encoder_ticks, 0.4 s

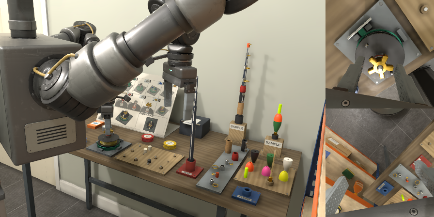R joints 142 43 -112 139 -72 36 -160, 356 -270 314, -1 0 -100, 26 97 0, 110. L joints 102 31 -117 129 -67 -5 -26, 403 212 77, 0 -1 -100, -52 -86 0, 50. Torso joints 703. Camera -159 -835 561, 60 73 -31, 78 -62 4
3667,2536,774,3629,1234,2459,223,110,3204,2395,717,3517,1286,1989,1753,50,703

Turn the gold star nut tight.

3666,2536,774,3630,1234,2458,224,110,3196,2398,727,3519,1275,1985,2341,50,704
